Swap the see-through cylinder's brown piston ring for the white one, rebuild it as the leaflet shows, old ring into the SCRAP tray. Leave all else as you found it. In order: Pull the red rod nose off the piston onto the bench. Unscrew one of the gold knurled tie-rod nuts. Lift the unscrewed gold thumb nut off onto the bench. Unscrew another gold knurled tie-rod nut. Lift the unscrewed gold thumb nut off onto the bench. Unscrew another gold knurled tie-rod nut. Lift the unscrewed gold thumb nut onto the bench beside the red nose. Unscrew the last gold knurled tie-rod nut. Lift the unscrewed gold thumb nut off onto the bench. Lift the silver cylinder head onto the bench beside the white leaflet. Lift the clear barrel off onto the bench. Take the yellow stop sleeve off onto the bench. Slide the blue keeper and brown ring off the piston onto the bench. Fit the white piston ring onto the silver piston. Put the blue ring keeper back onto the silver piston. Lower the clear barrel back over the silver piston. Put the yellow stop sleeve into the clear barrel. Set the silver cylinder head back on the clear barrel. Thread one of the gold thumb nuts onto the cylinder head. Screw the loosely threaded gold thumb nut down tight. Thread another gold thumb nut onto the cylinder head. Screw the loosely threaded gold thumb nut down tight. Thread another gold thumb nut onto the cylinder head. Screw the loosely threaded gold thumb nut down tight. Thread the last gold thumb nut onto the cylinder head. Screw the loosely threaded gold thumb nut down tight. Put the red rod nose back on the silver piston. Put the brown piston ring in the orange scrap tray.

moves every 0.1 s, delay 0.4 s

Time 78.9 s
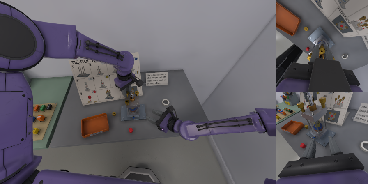C552 R518646327432545558565499576044e617566278 L486627349500600500565500576022e448521293 E506551

hold
hold
L501499499499500500510
L501499499500500500509
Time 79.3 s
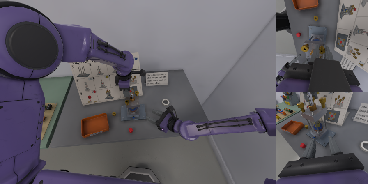C552 R518646327432545558565499576044e617566278 L486627349500600500499500600022e459519289 E506551

Le497500502
L500500499
L499501500499504500500
L499501500499525500500
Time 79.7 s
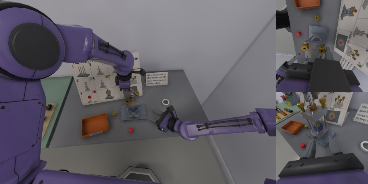C552 R518646327432545558565499576044e617566278 L487627349500600500497500600032e460519289 E506551

L500500500500548500500
L500500499500562500500
L500500499500566500500e470506513
L500500500500567500500
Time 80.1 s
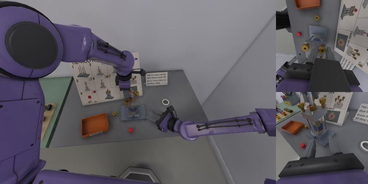C552 R518646327432545558565499576044e617566279 L486627349500600500501500600031e458520289 E506551

L500500501500567500500
L500500500500567500500e470513513
L500500500500566500500
L500500500500566500500
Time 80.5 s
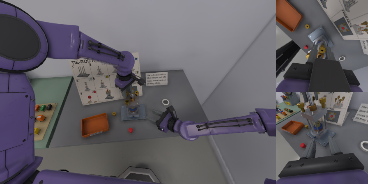C552 R518646327432545558565499576044e616566279 L486627348500600500572500569031e450521293 E506551

L499500500500567500500e473518512
L499500499499567500500
L500500499499567500500
L500500500500566500500e478522510
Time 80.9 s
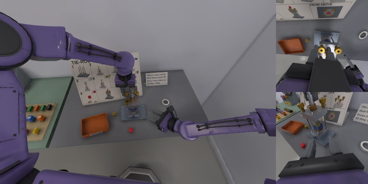C552 R518646327432545558565499576044e617566279 L486627348500600500599500489031e439525298 E506551

L500500500500566500500
L500500500500566500500
L500500500500567500500e484522507
L500500500500567499500
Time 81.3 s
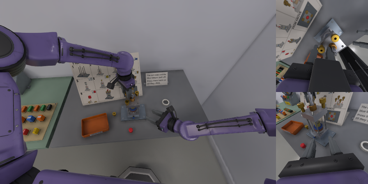C552 R518646327432545558565499576044e617566279 L487627348500600499555500416031e429532302 E506551

L500500500500567499500
L500500500500567500500e488522505
L500500500500567500500
L500500500500566500500
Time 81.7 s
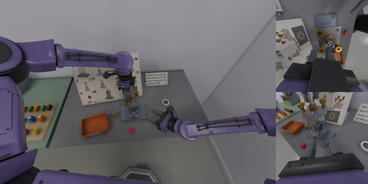C552 R518646327432545558565499576044e617566279 L486627348500600500471500404031e422540305 E506551

L500500500500566500500e492520504
L500500499500567500500
L500501499500567500500
L500501500500567500500e494519502
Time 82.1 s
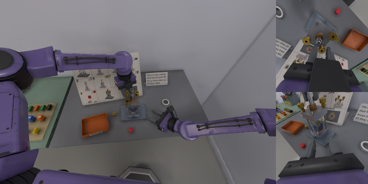C552 R518646327432545558565499576044e617566279 L486627349500600500408500461031e417548307 E506551

L500500500500567500500
L500500500500567499500e495521502
L500500500500564499500
L500501500500552500500
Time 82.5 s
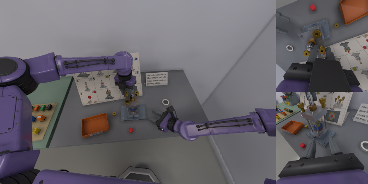C552 R518646327432545558565499576044e617566279 L486627348499600500411500546031e415556309 E506551

L500500500500540500500e498516501
Re500500500 L502500498499531500500e499539502
L501500499499528500500e503569500
L499501500500524500500e509578496
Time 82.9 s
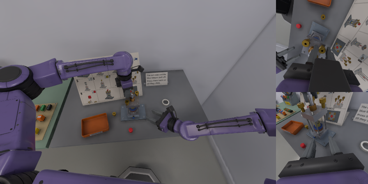C552 R518646327432545558565499576044e617566279 L486627349500600500476500597031e413563309 E506551

L497501502501515500500e509554495
L498501501501506500470
L500500500
hold
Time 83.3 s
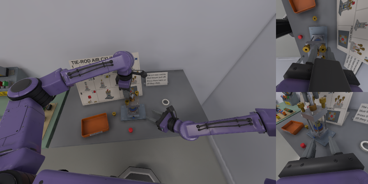C552 R518646327432545558565499576044e616566279 L487627348500600499518501598031e413576310 E506551

hold
L501500498500492500500
L501499498500471500500
L501499498499450500500e497487502
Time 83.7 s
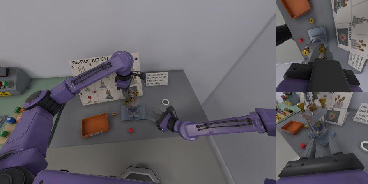C552 R518646327432545558565499576044e617566278 L486627349500600500527500596022e415590308 E506551

L501499499499437500500
L501499499500434500500e497483502
L501499499500434500500
L501499499499435500500e499484502
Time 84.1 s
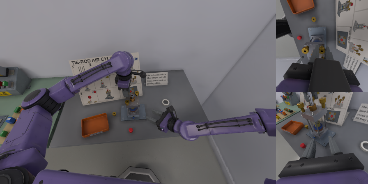C552 R518646327432545558565499576044e617566278 L486627349500600500506500600022e414589308 E506551

L501499499499434500500
L501499499500434500500e499484501
L501499499500434500500
L501499500500435500500e500483501
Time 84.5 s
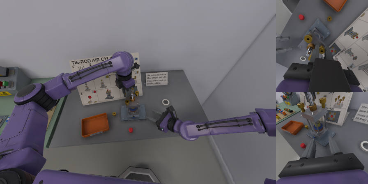C552 R518646327432545558565499576044e617566279 L486627349500600500429500570022e413583309 E506551

L500499500500435500500
L500499500500435500500e500485500
L500499500500434500500
L500499499500434500500e502483500
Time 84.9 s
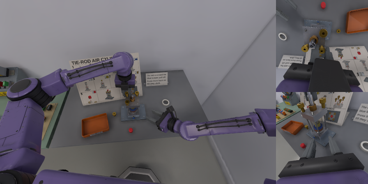C552 R518647327432545558565499576044e617566279 L487628348500600500400500492022e412577309 E506551

L500499499500434500500
L500499499500435500500e502483499
L500499499500435500500
L500499499500435500500e503485499
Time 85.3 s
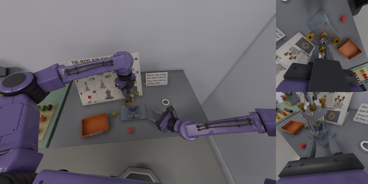C552 R518646327432545558565499576044e616566279 L486627349500600500441500419022e412570310 E506551

L500499499500434500500
L500499498500434500500e503484498
L500499498499434500500
L500499498499435500500e506483498
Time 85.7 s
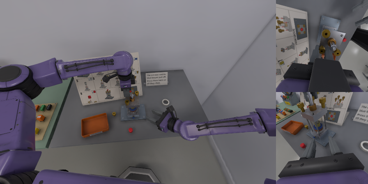C552 R518646327432545558565499576044e617566278 L487627349500600500522500403022e413562309 E506551

L500499498500435500500
L500499498500435500500e507482497
L500499498499434500500
L500499498499434500500e509481496
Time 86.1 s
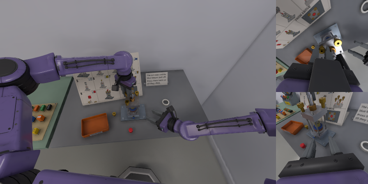C552 R518646327432545558565499576044e617566278 L486627349500600500589500454022e414556308 E506551

L501499498500435500500
L501499498500435501500e512480495
L501500498500435500500
L502500497499435500500e525468490
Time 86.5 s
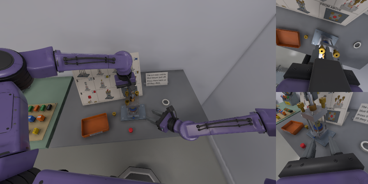C552 R518646327432545558565499576044e617566278 L486627349500600500593500537022e417549307 E506551

L502500497499435501500e543454482
L501499498500441501500e552454478
L501497499500462501500e540469481
L501495499
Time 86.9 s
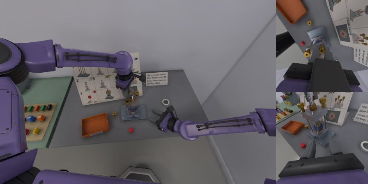C552 R518646327432545558565499576044e617566278 L486627349500600500533500594022e422541305 E506551

hold
hold
hold
hold
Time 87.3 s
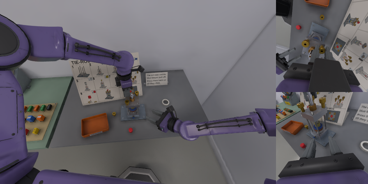C552 R518646327432545558565499576044e616566279 L486626349500600500469500595022e436526299 E506551

hold
hold
hold
L500500500
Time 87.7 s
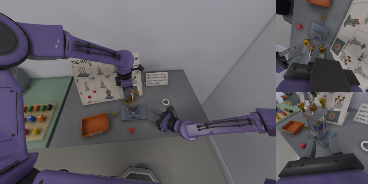C552 R518646327432545558565499576044e617566278 L487625348500600500469500595022e438525297 E506551

L500500501
hold
L500500500
hold
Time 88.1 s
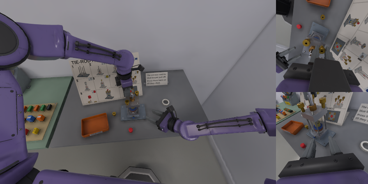C552 R518646327432545558565499576044e617566279 L486625348500600500469500595022e438525298 E506551

hold
L500491500e505492494
L499479500500501500500e510484487
L495478501500513500500e510483485
L489489501500530500500e499492492
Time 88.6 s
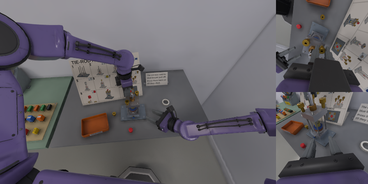C552 R518646327432545558565499576044e617566278 L486626349500600500469500595022e438525298 E506551

L483504502500545500500e484504503
L480513503500552500500e472513510
L479518504500555500500e467519513
L481519503500556500500e467522513
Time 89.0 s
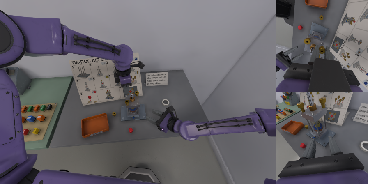C552 R518646327432545558565499576044e616566279 L485620349500600500479500598022e440521294 E506551

L483520502500556500500e469524513
L485520501500556500500e472525512
L487522502500556500500e474527511
L488524502500556500500e477528510
